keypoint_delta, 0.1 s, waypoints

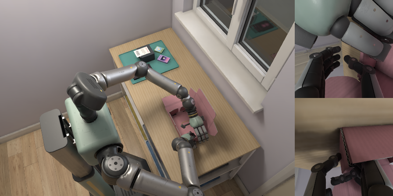R 185 1400 604, 44 78 44, -50 -20 85, 5, tips 0 -13 144, 23 10 145, 0 9 145, -23 8 145. L 234 1346 586, 32 58 -75, -11 81 58, 8, tips 0 9 142, 23 -17 146, 0 -17 146, -23 -17 147. Base. Camera 2202, -6 83 55, 100 7 0

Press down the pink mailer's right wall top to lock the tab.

R499499502497500505501502497t500509497i500496498m500500501r500496497 L499531504495518510501468480t500530505i500500500m500500500r500500500 B500500500
